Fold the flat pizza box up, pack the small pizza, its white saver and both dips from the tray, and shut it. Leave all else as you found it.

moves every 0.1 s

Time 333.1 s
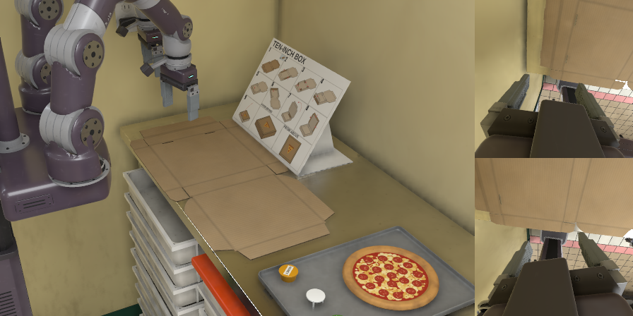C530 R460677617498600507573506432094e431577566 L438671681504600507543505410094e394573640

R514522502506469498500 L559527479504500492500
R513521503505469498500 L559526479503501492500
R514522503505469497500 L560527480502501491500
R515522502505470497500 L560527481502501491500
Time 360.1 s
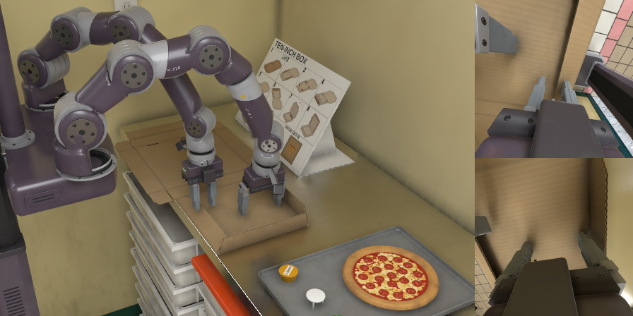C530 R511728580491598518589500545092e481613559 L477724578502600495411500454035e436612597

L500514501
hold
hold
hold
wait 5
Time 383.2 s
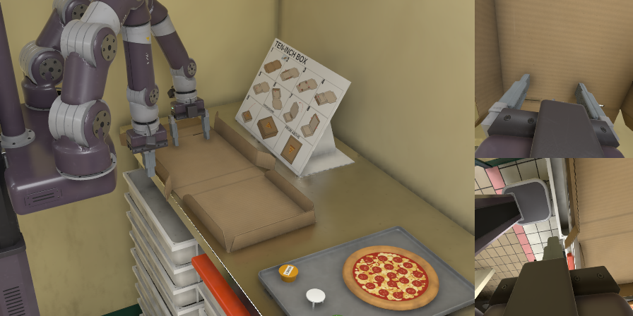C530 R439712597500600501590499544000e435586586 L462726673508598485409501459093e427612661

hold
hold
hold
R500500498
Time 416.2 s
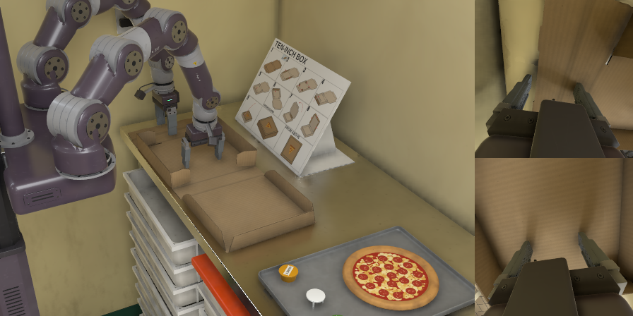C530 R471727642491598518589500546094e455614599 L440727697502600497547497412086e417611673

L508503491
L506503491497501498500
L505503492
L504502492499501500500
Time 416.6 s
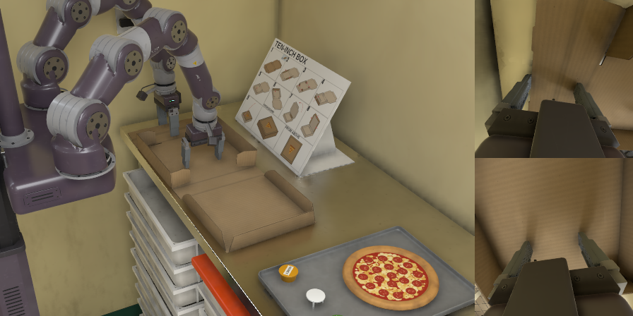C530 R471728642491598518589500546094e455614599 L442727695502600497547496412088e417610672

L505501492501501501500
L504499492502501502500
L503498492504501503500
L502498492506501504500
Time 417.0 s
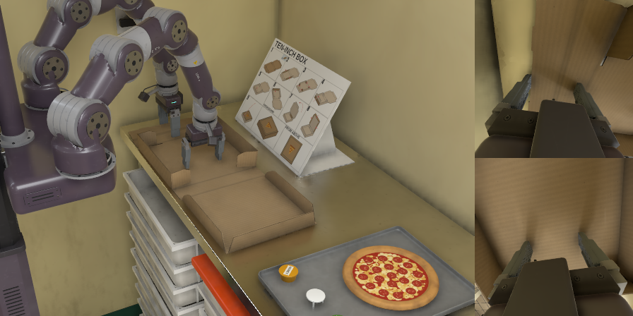C530 R471728641491598517589500546094e455613599 L443727694499600504547504412087e419609669

L503497492507501504500
L503497491508501505500
L503497490509501505491
L503496490509500506500
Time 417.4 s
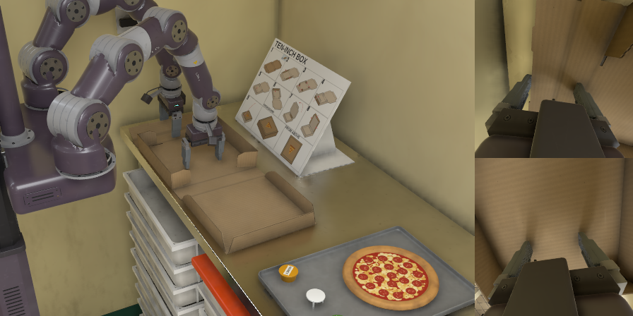C530 R471728641491598517589500546094e455613599 L443724694491598519545521414084e422608662

L503496491508500505500
L501499496500501500500
L498503502491500495505
L496504506487500494500
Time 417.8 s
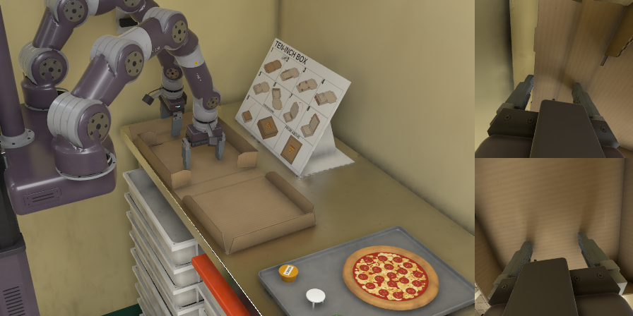C530 R471728641491598517589500546094e455613599 L443723693488596525545528415079e422608661

L495503508487500494500
L496504507488500494500
L498506504490500494500
L499506502490500494500
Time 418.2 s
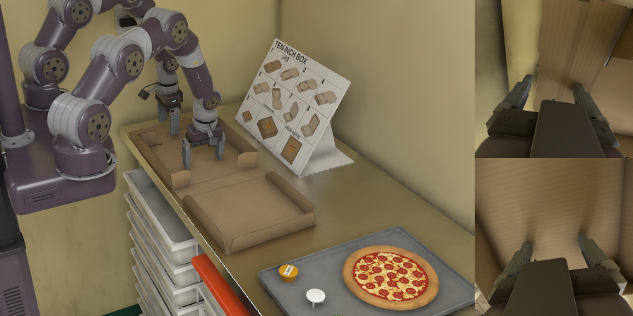C530 R471728641491598518589500546094e455613599 L442725696497600505546506411085e419608670

L500505500490500495500
L502504495494500497500
L504501491499500499500
L504498491504500502500
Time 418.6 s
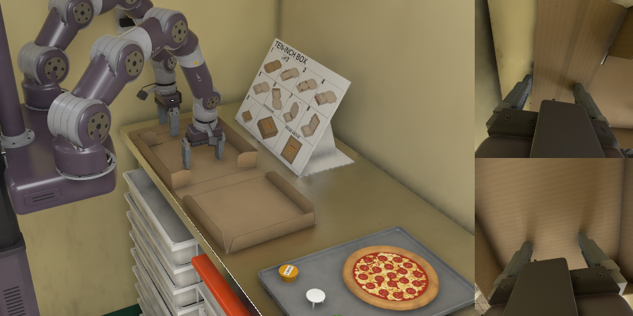C530 R471728641491598518589500546094e455613599 L442727695502600496546495412086e418610672

L502497494508500504500
L502497493509500505500
L503496492509500505493
L503496492510500506500
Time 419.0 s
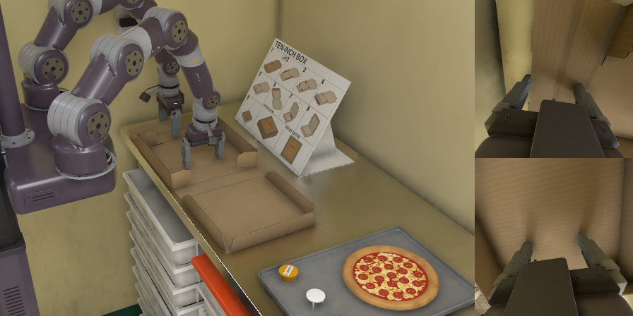C530 R471728641491598517589500547094e455613599 L443725694495599511546512412084e421608666

L503496490510501506490
L504496489510501506500
L505497488510500505489
L506496487507500504500
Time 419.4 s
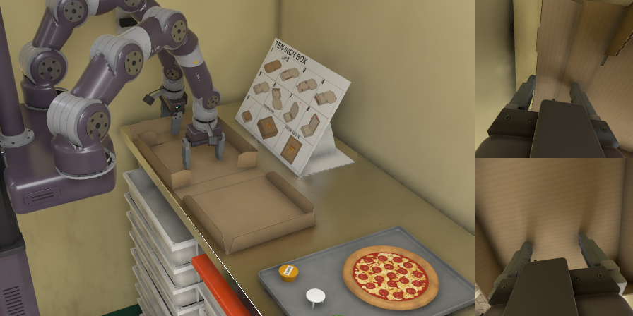C530 R471728641491598517588500547094e455613599 L444721693485594530544534417069e424608657

L507497484502500502491
L508497482494500498500
L508499480486500493485
L508501483483500491500
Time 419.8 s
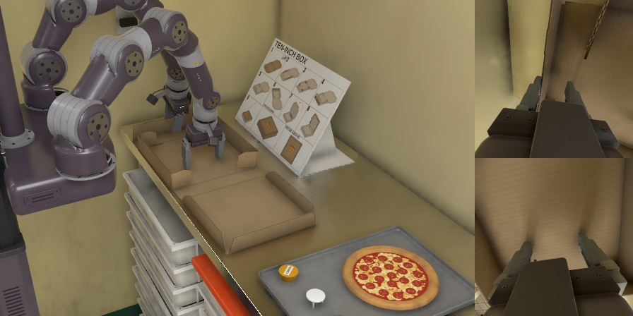C530 R471728641491598518588500547094e455613599 L447718686486595526544530415048e425605653

R497509501 L507502486483500491488
L506506488484500491500
L505511490485500492500
L504516492490500495500
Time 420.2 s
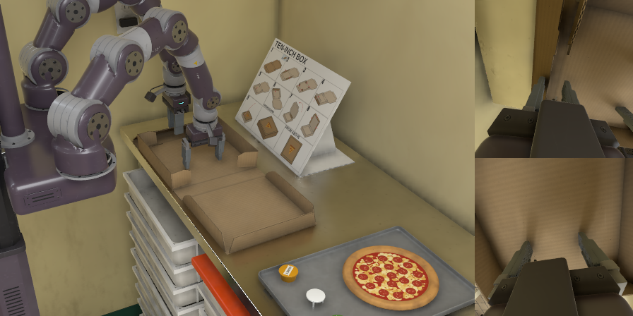C530 R471728641491598518588500547094e455613599 L450721680498600504546504411037e423603660

L503519494
L502514496
L500503500500500500504
L498490503
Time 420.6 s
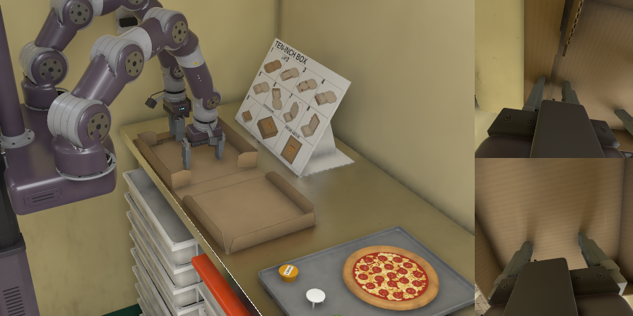C530 R471728641491598518588500547094e455613599 L451726679500600501546501411037e425607661

L496480507499500500500
L494480512
L492486516
L491493519
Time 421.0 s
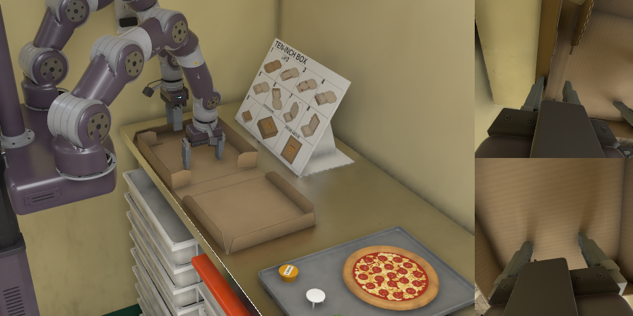C530 R471728641491598518588500547094e455613599 L448718684500600500546500411040e420601662

L490495519500500500505
L493485515
L496475507500500500540
L499482496497500499540
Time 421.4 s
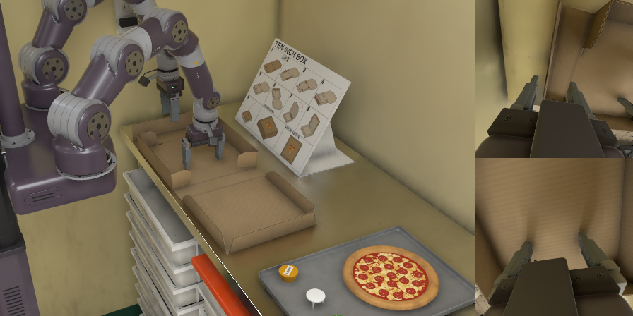C530 R471728641491598518588500547094e455613599 L445713690501600500546500411060e416597664

L501495489494500497519
L501500492
L500500498498500499500
hold
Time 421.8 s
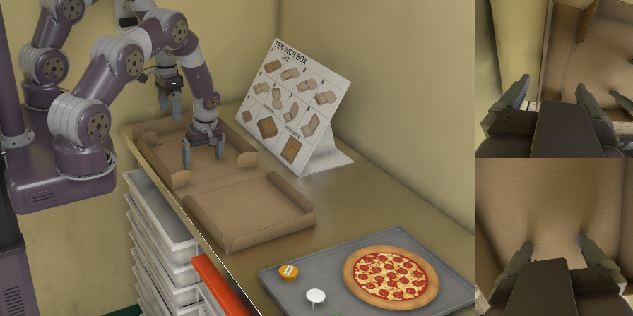C530 R471728641491598518588500547094e455613599 L445710687503600495546494411094e414596664

hold
L500500500
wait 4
L499500500
L498500500
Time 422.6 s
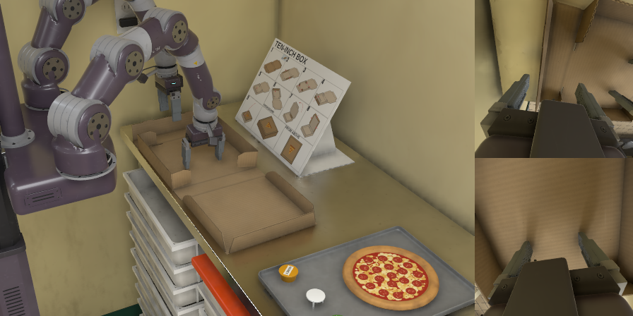C530 R471728641491598518588500547094e455613599 L445710686504600494546493411094e414596664

hold
hold
hold
L500518496498500500500
L500534493497499499500
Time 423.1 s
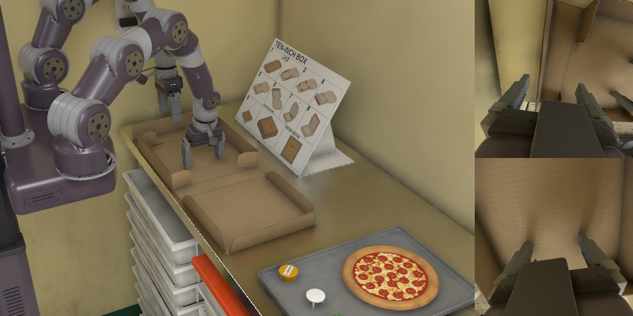C530 R471728641491598518588500547094e455613599 L445713686504600493546492412094e415598665

L500534495
L500527497
L500519498
L500513497
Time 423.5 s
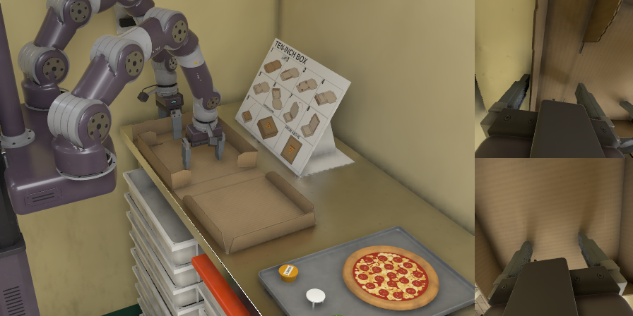C530 R471728641491598518588500547094e455613599 L445725684504600491547490412094e419607668

L502507495
L504503492
L505503490
L505504491498501499500
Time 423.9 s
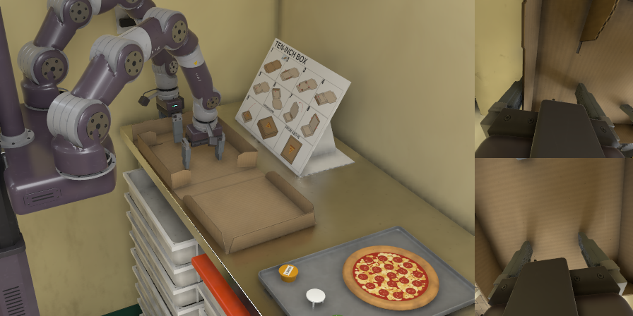C530 R471728641491598518588500547094e455613599 L446727682504600493547492412094e421608666

L504504492
L504504492
L504501493
L504498493496501499500
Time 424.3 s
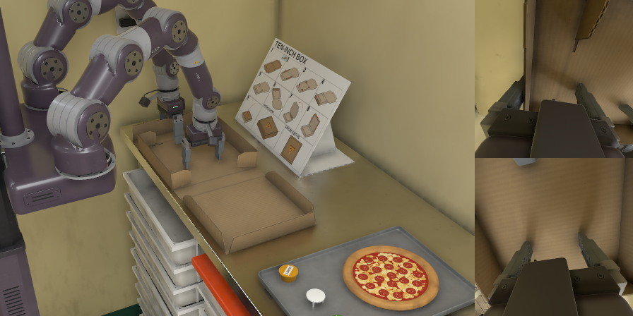C530 R471728641491598517588500547094e455613599 L447727681504600494547493412094e422608665

L504495493
L504491493
L505489492
L505488491
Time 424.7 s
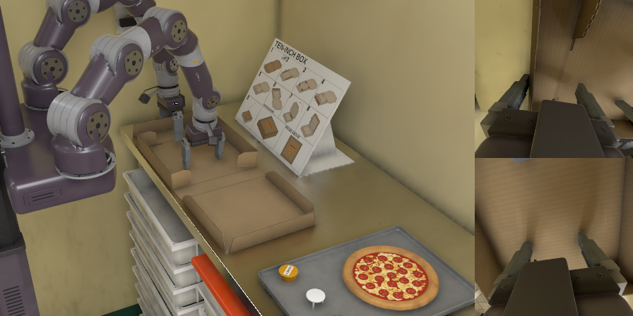C530 R471728641491598517588500547094e455613599 L447724680504600493546491412094e421605664

L506488490
L506488490
L506489489
L505491491
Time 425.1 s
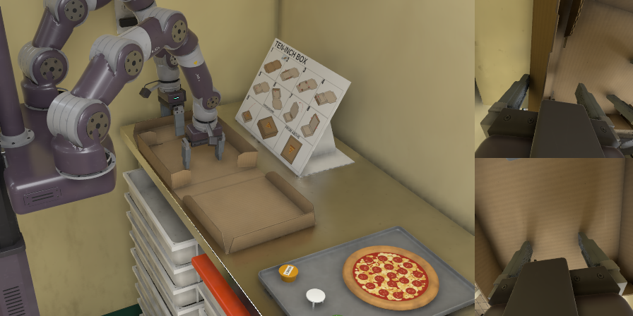C530 R471728641491598517588500547094e455613599 L448719678504600493546492412094e420601662

L500499501497500498500
L495506512
L494511514
L495516509
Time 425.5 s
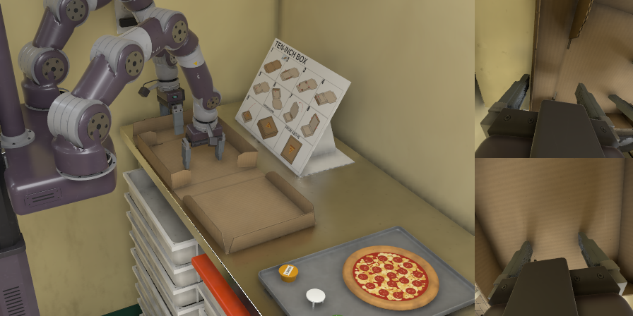C530 R471728641491598518588500547094e455613599 L447720681505599490546489412094e419603665

L497516504
L500512500
L500506499
hold
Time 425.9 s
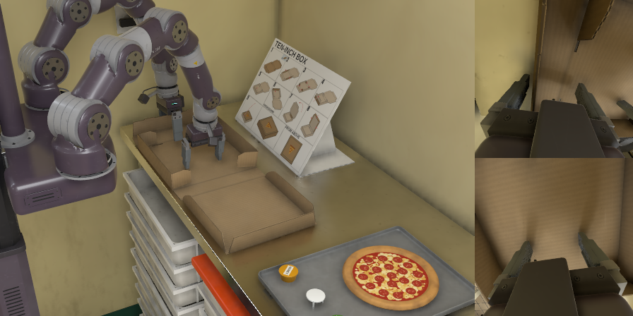C530 R471728641491598518588500547094e455613599 L446726682506599490546489412094e420607667

hold
hold
L502502494
L505502487499500500500
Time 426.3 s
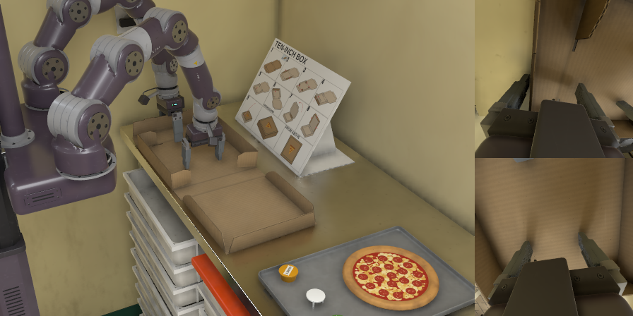C530 R471728641491598518588500547094e455613599 L447726680506599490546489412094e420607667

L505494488498500499500
L504486490496500498500
L505485488493500497500
L505485488491500496500
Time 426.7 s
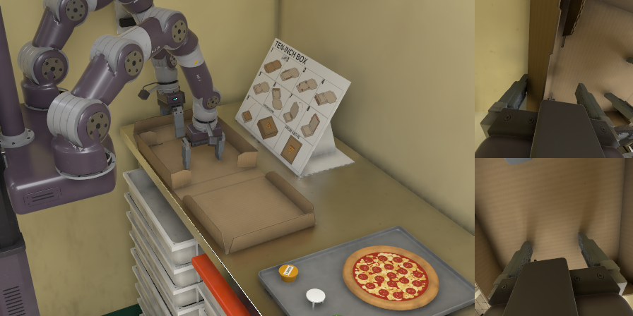C530 R471728641491598517588500547094e455613599 L448720677509598484545482413094e419604665

L506486487490499495500
L506486486489499495500
L507487486489500495500
L507488487489500494500
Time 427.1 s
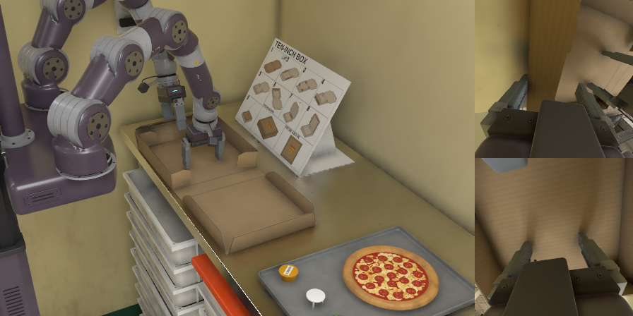C530 R471728641491598518588500547094e455613599 L451714672516594470544466417094e416601665

L506490488489500494500
L505492490489499495500
L501496498
L496500506500500500477
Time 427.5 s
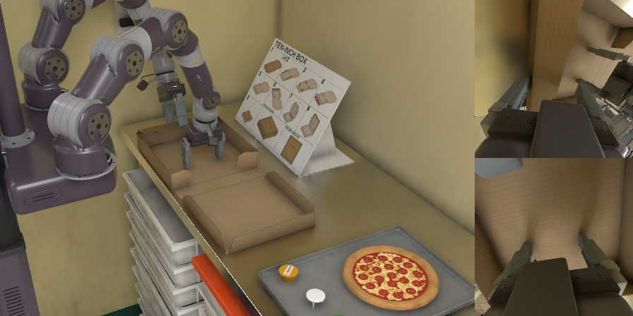C530 R471728641491598518588500547094e455613599 L452712670522589460542454421094e414602667

L494504510506500504500
L494508510511500507460
L496508506514500507500
L499507501515500507500
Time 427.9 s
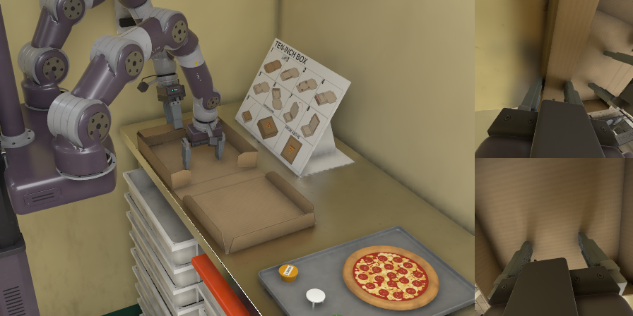C530 R471728641491598518588500547094e455613599 L450714673513596476545473415046e415601665

L500509499515500508500
L500510501514500508490
L499509502513500507500
L500509501512500506500
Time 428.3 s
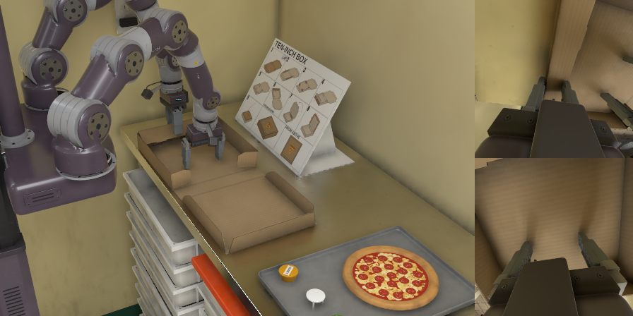C530 R471728641491598518588500547094e455613599 L450718674503600494547493412036e421600659

L500505501507500503500
hold
hold
R498499500501500501486 L499502500
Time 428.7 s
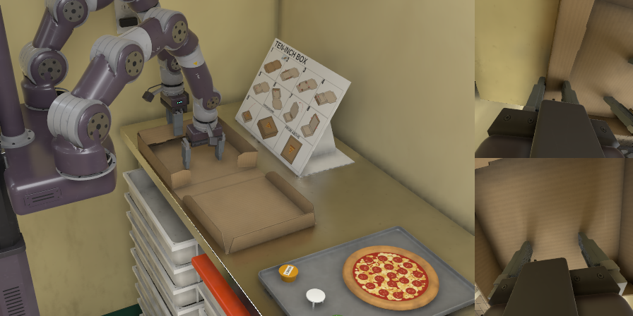C530 R471728641491598518588500547094e455613599 L450718674500600500547500412036e423600657

R499487502501500501460 L497502500
R503471511503500501460 L496502499
R506461521505500502460 L494501498
R508464532506500503460 L493501497
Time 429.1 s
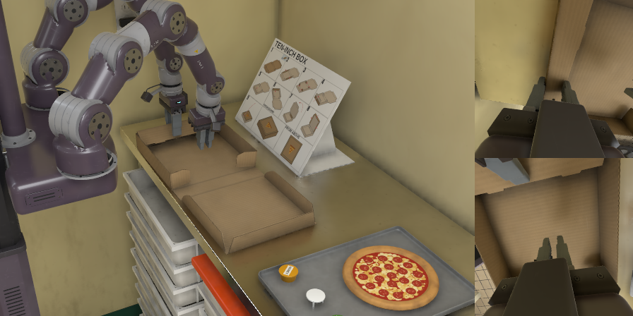C530 R473715648488597523588500547000e454607597 L448719674501600500547499412036e422600657

R509474540506500504485 L495501498
R509484545507500504500
R508490548508500503500
R502495550508500503500
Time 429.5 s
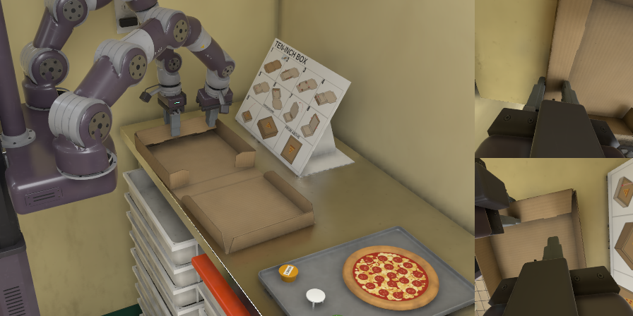C530 R476708669483593532588500547000e455613601 L448719673500600499547499412036e422599657

R494499549507500503500
R486503547507500503500
R481506541506500503500
R486509524 L499501499
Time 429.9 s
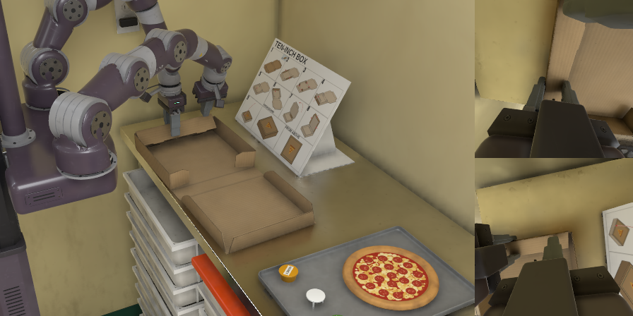C530 R471709686479590538588501547000e453629609 L448719673500600499547499412036e422599657

R495511508502501500500
R500510500502501500500 L499501499
R500508498
R500506498 L498503500
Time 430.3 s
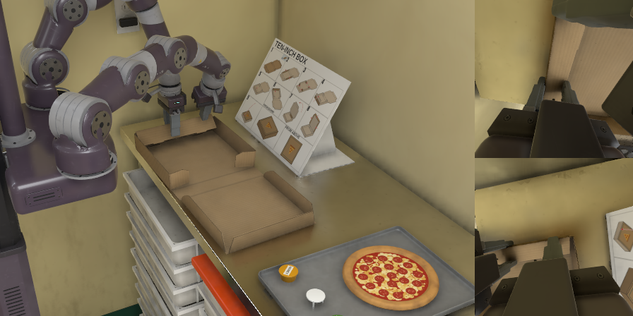C530 R470714688479589540588500547000e452634610 L448719673501600500547499412036e422599657

R500505498 L498506501
L497508502
R500505498 L497509504501500501494
R500505498 L496510504
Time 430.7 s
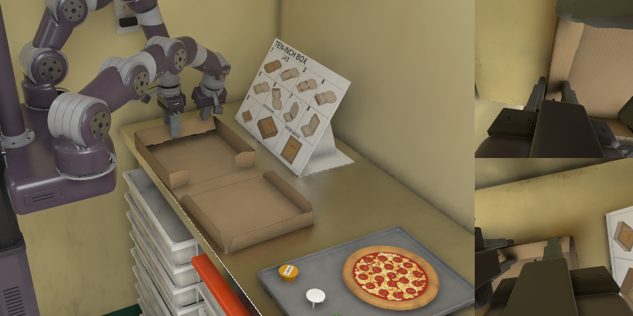C530 R470714688478589541588500547000e453634610 L447720674501600500547499412033e422601658

L496511505501500501488
R500504499 L496512505
R500504499 L496513505502500501490
R500504499 L496514504502500501490
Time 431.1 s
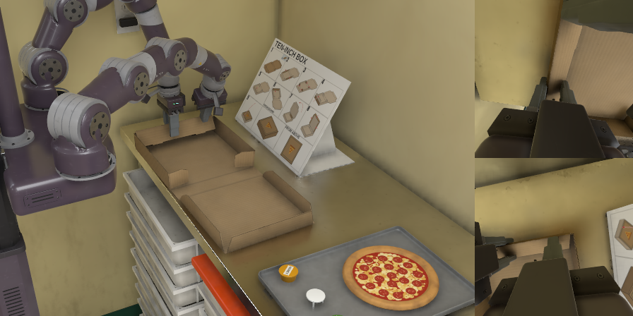C530 R470715687479589541588500547000e453635609 L447720675501600499547499412029e422601659

R500504500 L496514504501500501490
R500504500
hold
L497514503501500502490
